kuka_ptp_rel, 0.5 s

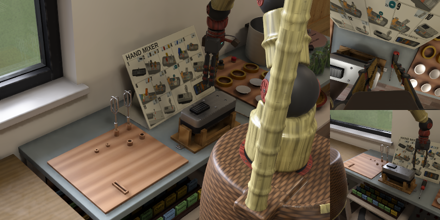R joints 41 39 31 67 -1 42 -58, 547 -448 164, 0 -1 -100, 30 -95 1, 53. Torso joints 377. Base. Camera -334 888 1038, 53 -64 -55, -75 -66 5

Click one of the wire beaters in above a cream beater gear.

PTP_REL {A1 -9.35, A2 -6.97, A3 1.62, A4 6.30, A5 -0.34, A6 -0.76, A7 -8.62}
